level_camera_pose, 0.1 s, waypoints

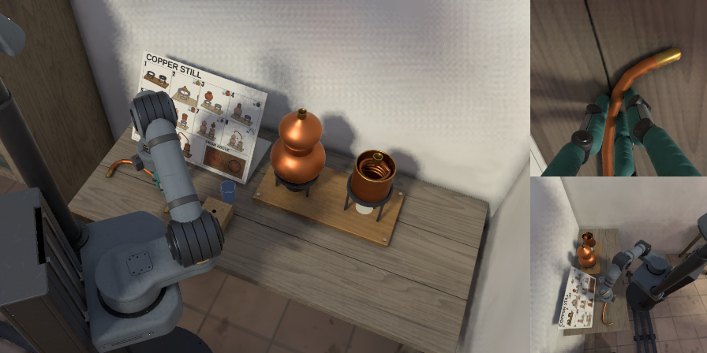R -295 1385 984, 0 100 0, 9 0 -100, 22. Base. Camera 2121, 1 80 59, 100 -1 0
R426846496500600500509500400022 B500500500

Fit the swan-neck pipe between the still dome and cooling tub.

R427841495500600500508500400012
